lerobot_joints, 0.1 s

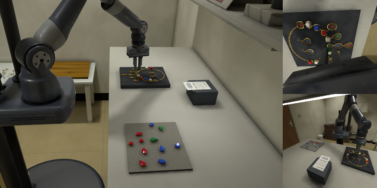R joints -35 51 75 0 54 111, 484 300 886, 0 0 -100, -97 -24 0, 14. Torso joints 526. Base. Camera 335 -870 1428, 13 85 -51, 99 -12 4
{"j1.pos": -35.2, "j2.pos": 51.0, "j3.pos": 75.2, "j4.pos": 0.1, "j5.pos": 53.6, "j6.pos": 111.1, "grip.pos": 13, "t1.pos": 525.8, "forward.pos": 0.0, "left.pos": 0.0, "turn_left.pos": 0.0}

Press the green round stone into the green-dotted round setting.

{"j1.pos": -35.3, "j2.pos": 51.1, "j3.pos": 75.2, "j4.pos": 0.0, "j5.pos": 53.4, "j6.pos": 111.2, "grip.pos": 0, "t1.pos": 525.8, "forward.pos": 0.0, "left.pos": -0.1, "turn_left.pos": 0.0}
